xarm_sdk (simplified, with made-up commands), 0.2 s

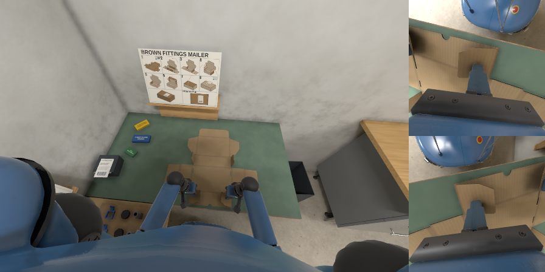R 328 -86 37, -2 30 -95, -6 95 30, 0. L 317 101 36, 2 -30 -95, -5 95 -31, 0. Base. Head 8 55. Camera 101 10 915, 57 8 -82, 14 -99 0
right.set_servo_cartesian([328.5, -85.9, 36.5, 162.4, 0.0, -176.4])
right.set_gripper_position(0)
left.set_servo_cartesian([317.2, 101.3, 35.5, -162.2, 0.1, -177.0])
left.set_gripper_position(0)
base.move(0.0, 0.0, 0.0)
head.move(8.1, 55.0)

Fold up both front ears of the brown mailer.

right.set_servo_cartesian([328.1, -82.3, 22.4, 165.4, 0.3, -176.4])
right.set_gripper_position(2)
left.set_servo_cartesian([317.7, 97.7, 21.4, -165.3, 0.3, -177.0])
base.move(0.1, -0.1, 0.0)
head.move(8.0, 55.0)
